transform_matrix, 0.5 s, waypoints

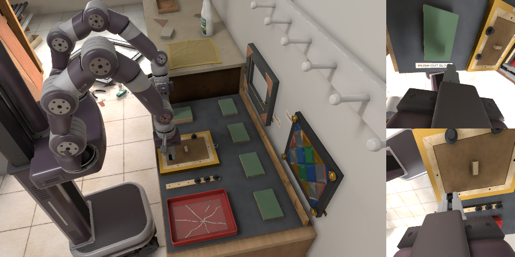R 369 -210 85, 0 -1 -100, 99 -16 0, 13. L 424 40 109, -6 -32 -95, -16 -93 33, 0. Base. Camera 261 -909 923, 20 68 -71, 94 -33 -5
right matrix: 0.164 0.986 -0.001 0.369 0.986 -0.165 -0.013 -0.210 -0.013 0.001 -1.000 0.085; gripper: 0.013
left matrix: 0.986 -0.156 -0.063 0.424 -0.168 -0.933 -0.319 0.040 -0.009 0.325 -0.946 0.109; gripper: 0.000
base: 0.000 0.000 0.000

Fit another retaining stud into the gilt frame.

right matrix: 0.165 0.986 -0.004 0.351 0.986 -0.165 -0.003 -0.159 -0.003 -0.004 -1.000 0.070; gripper: 0.000
left matrix: 0.986 -0.156 -0.062 0.424 -0.168 -0.933 -0.320 0.040 -0.008 0.326 -0.945 0.109
